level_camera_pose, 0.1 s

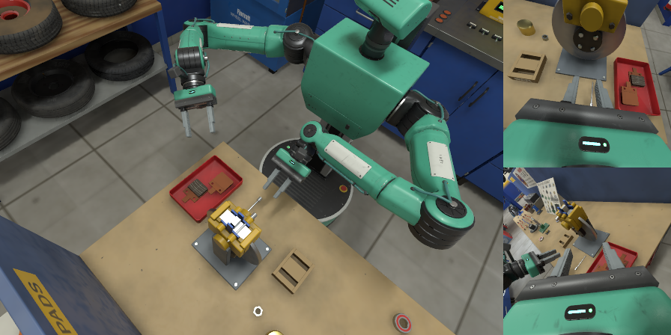R -87 637 487, 19 44 -88, -95 31 -5, 60. L 133 756 368, -55 59 -60, -74 0 67, 32. Base. Camera 909, 8 86 51, 100 -9 0
R478659372519544412405531495060 L533689342445559440426500567032 B500500500

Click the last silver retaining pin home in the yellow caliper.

L533700348446559441426500567032
